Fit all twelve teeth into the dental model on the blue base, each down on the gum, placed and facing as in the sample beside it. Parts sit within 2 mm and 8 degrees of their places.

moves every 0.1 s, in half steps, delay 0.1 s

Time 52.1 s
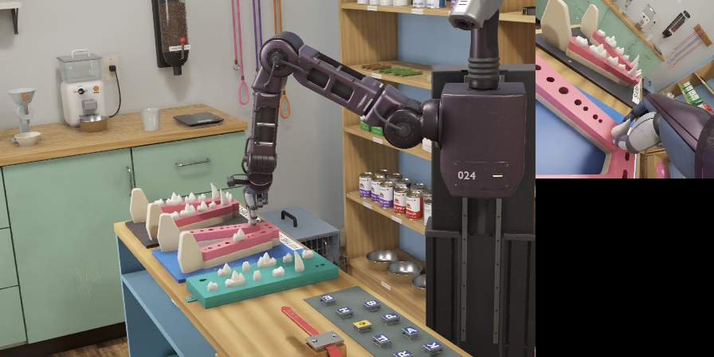C517 R484668725500600500479500598005t512526605i513550606m505537558r491534551l482533547e508562690

R502502498t500501500i500501500
Rt500498500i500502500
Rt500495500i499504500
Rt500490499i499510499m500500501r500500501l500500501
R502498500t500492499m500500502r500500502
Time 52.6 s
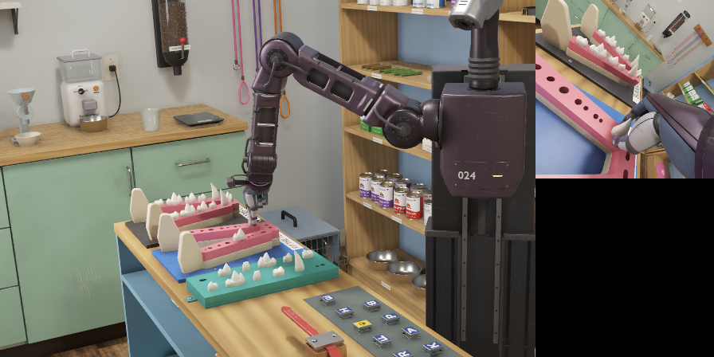C517 R484669725500600500479500598008t512524605i513552606m505537558r491534551l482533547e508562690

R502486498t500496500i500506500r500499502
R502470498m500500502r500500502l500500501
R502456498t500501500m500500502r500500502l500500501
R502446496l500500501
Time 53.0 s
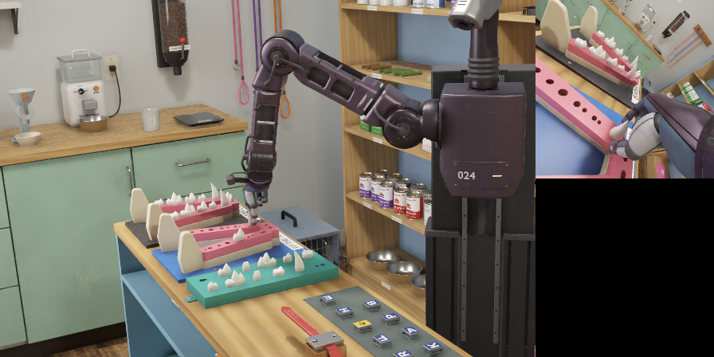C517 R484667725500600500479500598019t512517604i512561605m505537560r491534553l482533548e509560689

R503450482500498496500m500500502l500500501
R505462464503496490500r500500501l500500501
R507476434506494480500
R511486407506490472500
